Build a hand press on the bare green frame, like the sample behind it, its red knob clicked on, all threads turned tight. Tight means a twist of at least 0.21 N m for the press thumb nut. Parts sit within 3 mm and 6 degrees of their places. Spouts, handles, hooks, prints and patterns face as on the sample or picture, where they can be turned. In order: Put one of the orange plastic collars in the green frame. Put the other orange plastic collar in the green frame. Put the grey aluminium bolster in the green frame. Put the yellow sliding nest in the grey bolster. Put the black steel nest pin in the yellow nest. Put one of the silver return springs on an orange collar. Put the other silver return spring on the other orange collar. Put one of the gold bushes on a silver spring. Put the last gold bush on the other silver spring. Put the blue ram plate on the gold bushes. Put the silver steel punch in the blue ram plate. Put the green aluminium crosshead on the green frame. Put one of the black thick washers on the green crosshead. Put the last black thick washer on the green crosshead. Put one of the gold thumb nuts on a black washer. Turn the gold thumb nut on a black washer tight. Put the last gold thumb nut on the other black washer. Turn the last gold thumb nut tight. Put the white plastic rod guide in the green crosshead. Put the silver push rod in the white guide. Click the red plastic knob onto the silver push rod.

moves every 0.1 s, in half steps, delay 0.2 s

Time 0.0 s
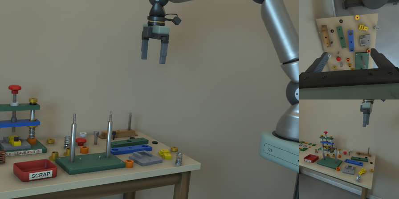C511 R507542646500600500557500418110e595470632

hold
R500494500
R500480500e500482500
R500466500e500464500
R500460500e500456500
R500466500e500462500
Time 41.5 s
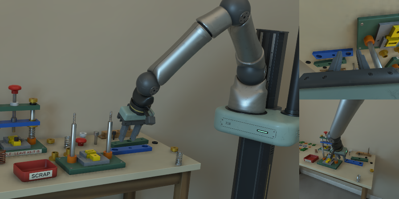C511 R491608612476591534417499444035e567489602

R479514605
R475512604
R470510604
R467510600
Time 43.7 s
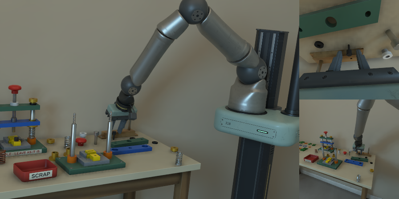C511 R475620667476590536417500445035e537493625

hold
R500500500500500500464
hold
hold
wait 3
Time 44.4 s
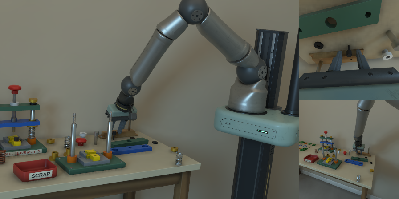C511 R475620667476590535417500444035e537493625

hold
hold
hold
R500484494
R499468482e519476501
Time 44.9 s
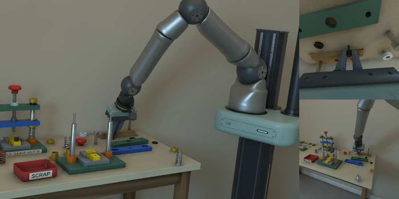C511 R475620667476590535417500444013e537493625

R497454457
R495448437
R492442424
R488440418
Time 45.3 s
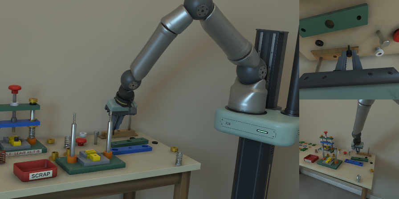C511 R475611658476590535417500444013e544487623

R486444417
R481448416
R475452416
R472458412
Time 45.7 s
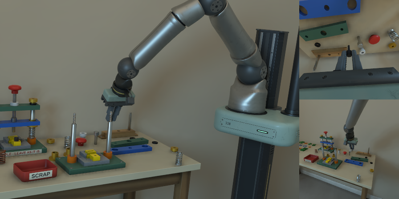C511 R471598640476590535417500445013e552484618

R468466411
R464474412500498500500
R468488413
R478504411
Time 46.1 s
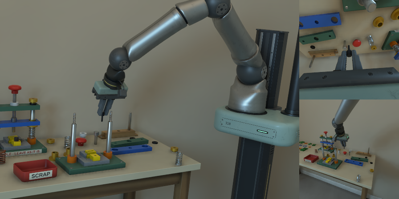C511 R464590621476590536417500444013e553488613

R492520409
R504534408500500500500
R513544411
R519550418
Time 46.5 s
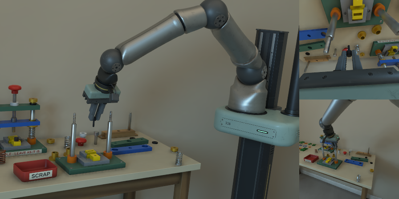C511 R462594601476590536417500444013e552498605

R521548432
R520542445
R517532462
R512522476
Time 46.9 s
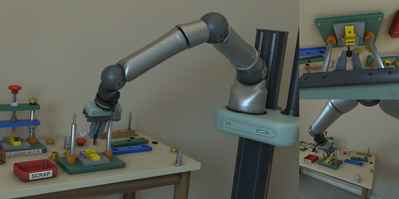C511 R466604585476590536417500444013e553508598

R505510488
R501504496
hold
hold
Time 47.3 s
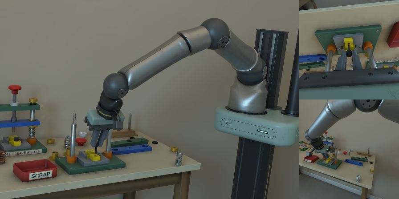C511 R468607582476590535417500444013e553511597

hold
R500502500
R500506500
R500510500
R499510502
R498512501
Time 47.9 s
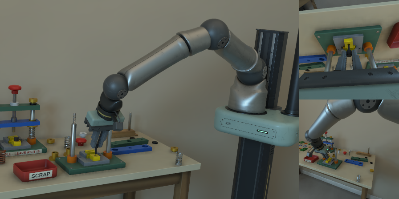C511 R468608582476590535417500444013e553512596

R500512500
R500512500
R500510500
R500512500
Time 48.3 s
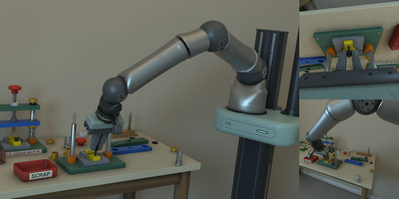C511 R468611582476590535417500444013e552513596

R500512500
R500510500
R500510500
R500508500
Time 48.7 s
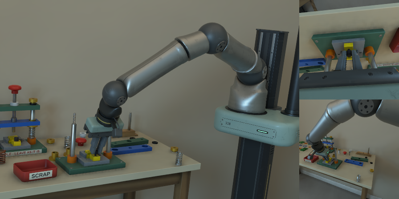C511 R468613582476590535417500444013e552515596

R500504500
hold
hold
R500500500500500500530
hold
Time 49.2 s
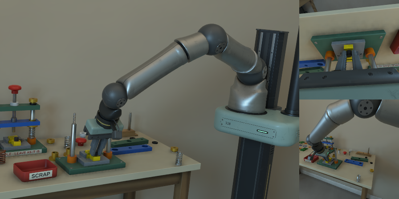C511 R468614582476590535417500444013e552515596

hold
hold
R503492497
R506478492
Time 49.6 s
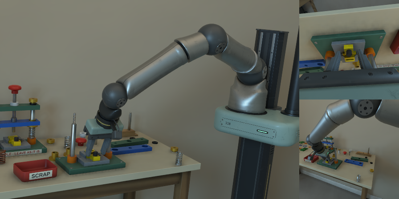C511 R468614582476590535417500444043e552515596

R519468495
R536464505e526450505
R561470519498500499500e541434507
R581480532e555428506
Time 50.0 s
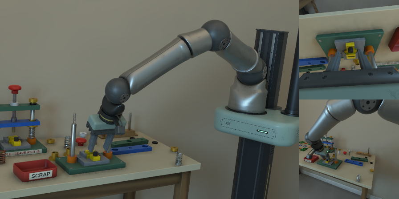C511 R472608582476590535417500444043e555509596

R594488539
R596494542499500498500
R596500542
R595504543499500498500
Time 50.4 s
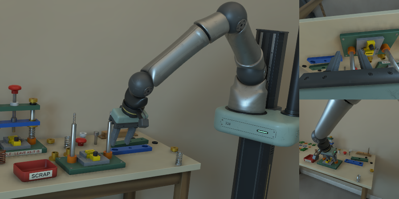C511 R491605589477591534417500444043e569494598

R596506542
R596506542499502498500
R594508541498502499500
R592512541498500499500
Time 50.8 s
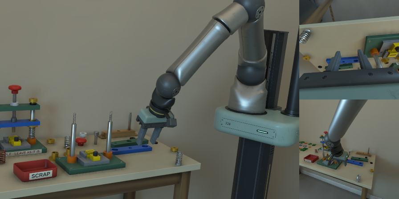C511 R513606599477592533417500444043e581484600

R587514538
R575514533499500498500
R559514525
R540512516499500498500
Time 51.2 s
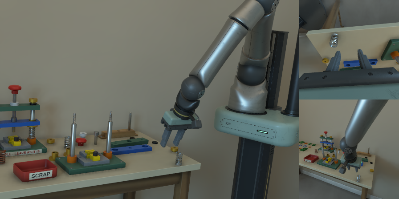C511 R531609607478592531418499443043e591479602

R523508508
R509504504
hold
hold
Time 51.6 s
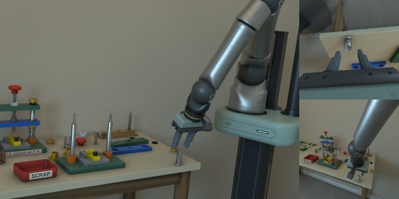C511 R537611610478593531418500443043e594478602

hold
R500512500499502498500
R500524500
R498532499
R499534498
